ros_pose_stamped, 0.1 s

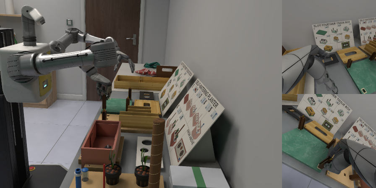R 441 -9 96, 0 -1 -100, 99 -12 0, 4, tips 16 37 134, 18 66 135, 7 48 68, -11 46 60. L 548 339 184, -4 -50 -87, -100 7 0, 104, tips 9 10 133, 25 -112 135, 7 -113 135, -11 -113 131. Base. Camera 536 -1301 539, 8 95 -30, 100 -7 5
right_pose: {position: {x: 0.4408, y: -0.0093, z: 0.0962}, orientation: {x: 0.749, y: 0.663, z: -0.003, w: 0.002}}
right_gripper: {position: 0.0044}
right_thumb: {thumb_x: 0.0162, thumb_y: 0.0365, thumb_z: 0.1342}
right_index: {index_x: 0.0181, index_y: 0.0657, index_z: 0.1353}
right_middle: {middle_x: 0.0073, middle_y: 0.0485, middle_z: 0.0681}
right_ring: {ring_x: -0.0109, ring_y: 0.0464, ring_z: 0.0600}
left_pose: {position: {x: 0.5477, y: 0.3392, z: 0.1839}, orientation: {x: 0.658, y: -0.707, z: 0.177, w: 0.190}}
left_gripper: {position: 0.1037}
left_thumb: {thumb_x: 0.0088, thumb_y: 0.0100, thumb_z: 0.1331}
left_index: {index_x: 0.0249, index_y: -0.1124, index_z: 0.1349}
left_middle: {middle_x: 0.0065, middle_y: -0.1126, middle_z: 0.1353}
left_ring: {ring_x: -0.0113, ring_y: -0.1132, ring_z: 0.1313}
base: {forward: 0.0000, left: 0.0000, turn_left: 0.000}

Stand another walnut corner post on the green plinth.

right_pose: {position: {x: 0.4411, y: -0.0092, z: 0.0905}, orientation: {x: 0.749, y: 0.663, z: -0.003, w: 0.001}}
right_gripper: {position: 0.0000}
right_thumb: {thumb_x: 0.0192, thumb_y: 0.0585, thumb_z: 0.1262}
right_index: {index_x: 0.0207, index_y: 0.0447, index_z: 0.1273}
right_middle: {middle_x: 0.0073, middle_y: 0.0480, middle_z: 0.0684}
right_ring: {ring_x: -0.0109, ring_y: 0.0461, ring_z: 0.0604}
left_pose: {position: {x: 0.5479, y: 0.3390, z: 0.1841}, orientation: {x: 0.658, y: -0.707, z: 0.177, w: 0.190}}
left_thumb: {thumb_x: 0.0088, thumb_y: 0.0099, thumb_z: 0.1331}
left_index: {index_x: 0.0249, index_y: -0.1125, index_z: 0.1348}
left_ring: {ring_x: -0.0113, ring_y: -0.1133, ring_z: 0.1313}
